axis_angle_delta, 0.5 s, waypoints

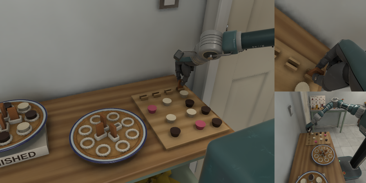R 642 -236 56, 5 -1 -100, 100 -2 5, 0, tips 15 35 124, 16 56 126, 6 44 74, -10 40 66, -22 39 60. Base. Camera 0 232 528, 76 -33 -56, -40 -92 0

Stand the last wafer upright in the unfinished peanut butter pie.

position: -1.0 2.4 5.2; rotation: 0.08 0.01 1.00 1.5; gripper: 0.0; thumb: 0.1 1.0 -0.3; index: 0.2 -1.2 -0.4; middle: 0.0 0.0 -0.3; ring: 0.0 0.0 -0.4; little: 0.1 0.0 -0.3
